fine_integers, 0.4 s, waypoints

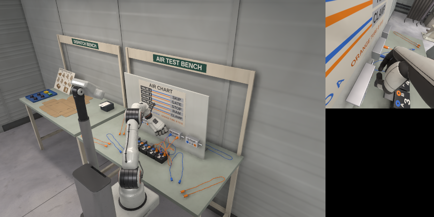R 683 298 990, 37 14 -92, -2 -99 -16, 0, tips 24 52 155, 26 80 157, 9 61 100, -14 57 89, -30 56 81. Base. Camera -537 -763 2063, 67 57 -46, 64 -77 -2
68320,29768,98993,-29334,748,-5663,0,2435,5180,15458,2637,7972,15676,911,6121,10012,-1389,5738,8922,-2970,5602,8066,0,0,0

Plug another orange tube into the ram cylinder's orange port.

67020,22085,101898,-30796,-636,-7976,1446,2435,4119,15437,2449,9195,15670,909,6124,10423,-1484,5738,9385,-3013,5534,8432,8,5,1
